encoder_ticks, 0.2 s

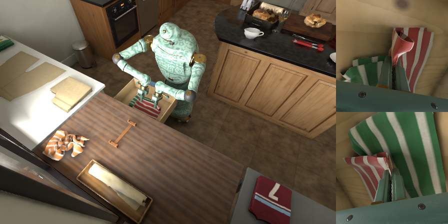R joints 102 31 -113 123 -162 91 167, 496 -112 670, 40 -2 -92, -92 1 -40, 4. L joints 95 19 -105 115 -165 99 162, 493 36 669, 39 -1 -92, 92 -2 39, 4. Torso joints 137. Base. Camera 1260 605 1920, -50 -29 -81, -52 86 2
3208,2401,760,3446,203,3086,3952,4,3133,2270,848,3360,175,3171,3895,4,137,0,0,2048

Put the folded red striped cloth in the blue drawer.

3205,2401,759,3453,202,3092,3956,6,3134,2269,842,3370,173,3174,3905,1,137,0,0,2048
